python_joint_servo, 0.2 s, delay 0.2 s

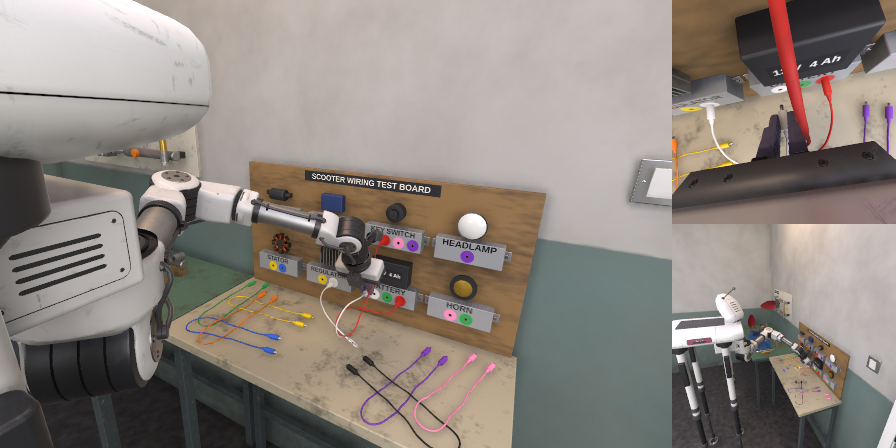R joints -45 103 101 108 -67 -62 -72, 840 -60 135, 55 0 -84, 0 -100 0, 11. Torso joints 630. Base. Camera 84 -361 563, 84 44 -30, 47 -88 3
arm.servo_j([-0.789, 1.801, 1.766, 1.881, -1.166, -1.080, -1.264])
arm.gripper.move(0.011)
torso.move(0.630)
base.move(0.000, 0.000, 0.000)

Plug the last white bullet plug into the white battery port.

arm.servo_j([-0.780, 1.794, 1.774, 1.852, -1.169, -1.051, -1.234])
arm.gripper.move(0.000)
